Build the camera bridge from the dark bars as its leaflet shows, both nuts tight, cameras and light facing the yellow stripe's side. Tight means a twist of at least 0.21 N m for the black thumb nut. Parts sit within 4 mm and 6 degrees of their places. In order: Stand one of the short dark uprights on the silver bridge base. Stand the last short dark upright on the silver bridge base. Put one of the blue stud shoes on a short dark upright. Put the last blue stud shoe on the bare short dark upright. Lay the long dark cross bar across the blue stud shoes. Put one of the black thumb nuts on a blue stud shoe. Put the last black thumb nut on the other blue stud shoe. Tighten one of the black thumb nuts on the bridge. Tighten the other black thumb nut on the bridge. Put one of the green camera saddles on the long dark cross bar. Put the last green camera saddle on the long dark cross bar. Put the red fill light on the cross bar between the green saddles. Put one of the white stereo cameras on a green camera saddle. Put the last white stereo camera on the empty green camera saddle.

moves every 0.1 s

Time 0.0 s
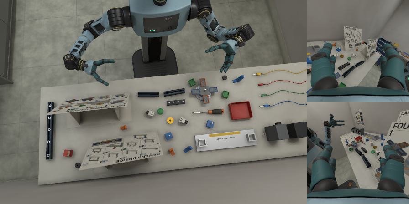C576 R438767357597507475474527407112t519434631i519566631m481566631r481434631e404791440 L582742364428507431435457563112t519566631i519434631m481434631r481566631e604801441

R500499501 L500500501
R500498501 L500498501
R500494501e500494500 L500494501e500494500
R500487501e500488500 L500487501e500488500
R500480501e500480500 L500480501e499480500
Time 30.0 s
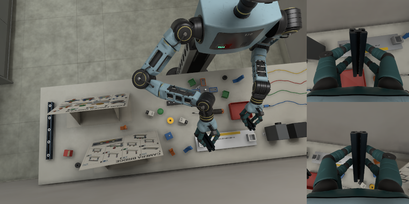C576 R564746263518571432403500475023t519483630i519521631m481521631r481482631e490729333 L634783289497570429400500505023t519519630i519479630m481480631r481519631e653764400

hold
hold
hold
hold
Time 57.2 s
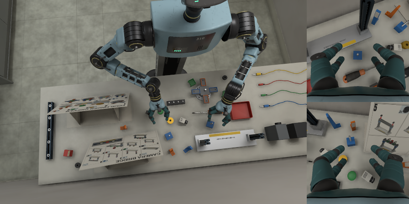C576 R510794297518571432403500474059t519462631i519537631m481538631r481463631e432746369 L592793295480577439405500531069t518543631i519457631m481457631r481543631e640749396

L500508501
L500518501
L500528501
L499533502
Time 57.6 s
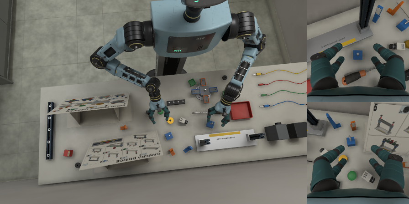C576 R510794297518571432403500474059t519462631i519537631m481538631r481463631e432746369 L592799295480577439405500531069t518543631i519457631m481457631r481543631e639750396

L499533502
L500528501
L500519501
hold
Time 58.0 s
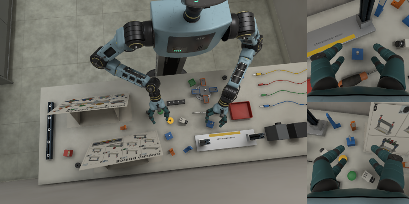C576 R510794297518571432403500474059t519462631i519537631m481538631r481463631e432746369 L592808295480577439405500531069t518543631i519457631m481457631r481543631e636752396

hold
hold
hold
L499509497500501500500t500494500i500506500m500506500r500494500
L498519494500503499500t500497500i500505500m500505500r500495500
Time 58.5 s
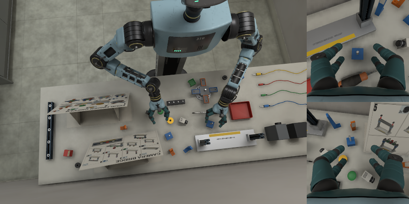C576 R510794297518571432403500474059t519462631i519537631m481538631r481463631e432746369 L592809295480577439405500531067t518542631i519458631m481458631r481543631e635753396

L497525492t500485498i500523497m500523497r500478497
L497526492t500495500i500505500m500505500r500495500
L497525492t500496500i500503500m500503500r500496500
L497523493e493506488
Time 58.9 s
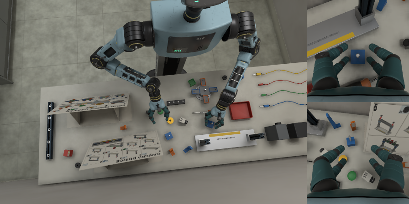C576 R510794297518571432403500474059t519462631i519537631m481538631r481463631e432746369 L592817292479577439406501533047t518533631i519469631m481469631r481531631e632755393

L497516496e496504491
Le499502494
L500503500
hold
